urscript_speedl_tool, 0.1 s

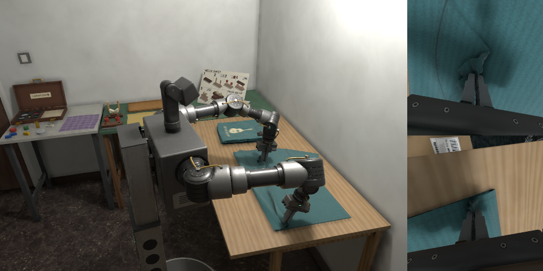R 334 1015 1028, -41 91 -8, -89 -42 -18, 4. L 319 1016 1521, -14 99 -2, 97 14 19, 4. Base. Camera 1044, -2 48 88, 100 4 0

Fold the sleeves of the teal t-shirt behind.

speedl(in_tool([-0.002, -0.010, -0.007, 0.00, 0.00, 0.00]), a=5) # right
rq_move(255) # right
speedl(in_tool([0.001, 0.010, -0.001, 0.00, 0.00, 0.00]), a=5) # left
rq_move(241) # left
set_base([0.000, 0.000, 0.00])
